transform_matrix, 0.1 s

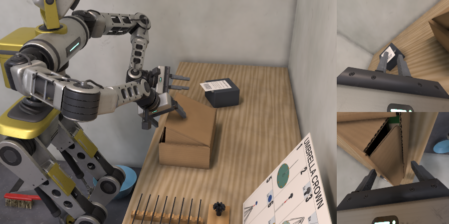R 434 -12 120, 35 54 -76, -90 -3 -43, 96. L 444 272 122, 95 28 -17, 2 -57 -82, 26. Base. Camera 695 -1247 858, -18 85 -49, 98 20 -1
right matrix: 0.256 -0.901 0.351 0.434 -0.839 -0.027 0.543 -0.012 -0.480 -0.433 -0.763 0.120; gripper: 0.096
left matrix: 0.325 0.020 0.945 0.444 -0.774 -0.569 0.278 0.272 0.544 -0.822 -0.170 0.122; gripper: 0.026
base: 0.000 0.000 0.000

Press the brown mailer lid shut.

right matrix: 0.237 -0.912 0.335 0.424 -0.844 -0.024 0.535 -0.012 -0.480 -0.410 -0.776 0.102
left matrix: 0.376 -0.027 0.926 0.452 -0.837 -0.438 0.327 0.289 0.397 -0.898 -0.188 0.118; gripper: 0.027
